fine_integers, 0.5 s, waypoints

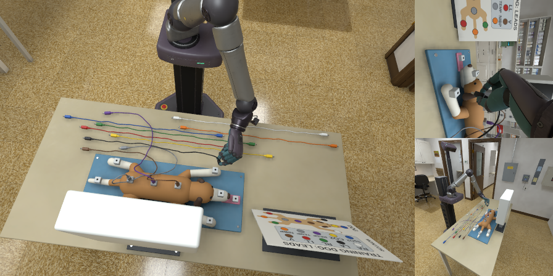R 551 219 146, 39 -61 -69, 88 46 10, 2, tips 17 35 124, 16 59 126, 7 45 63, -10 43 57, -22 42 51. Base. Camera 920 159 1079, -44 0 -90, -12 99 5
55145,21877,14644,12760,20051,-4227,179,1687,3523,12440,1627,5881,12585,672,4522,6303,-1029,4272,5685,-2190,4188,5140,0,0,0

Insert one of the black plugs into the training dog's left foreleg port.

55852,20928,11179,11551,19261,-5066,0,1723,4300,12217,1722,5109,12341,668,4530,6304,-1070,4330,5609,-2117,4110,5145,-19,38,0
